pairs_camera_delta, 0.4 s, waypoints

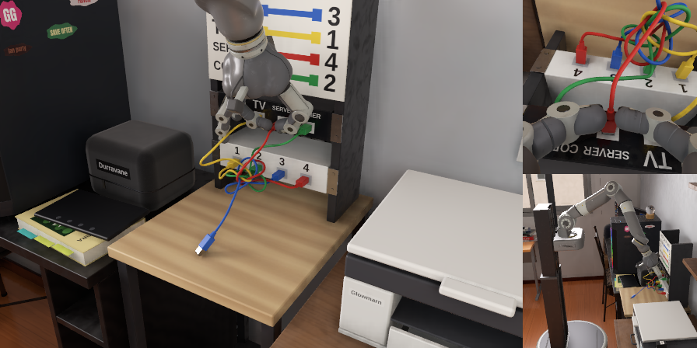R 25 -82 884, 25 64 73, -89 -14 43, 7, tips 0 -15 158, 30 95 176, 0 15 160, -30 95 176. Camera 495, 0 -90 -44

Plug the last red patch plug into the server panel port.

position x=+4 y=-5 z=+9 rotation rx=+0.0 ry=-2.4 rz=-2.0 grip=-7 thumb thumb_x=+0 thumb_y=+14 thumb_z=-8 index index_x=+0 index_y=+0 index_z=+0 middle middle_x=+0 middle_y=-21 middle_z=-13 ring ring_x=+0 ring_y=+0 ring_z=+0
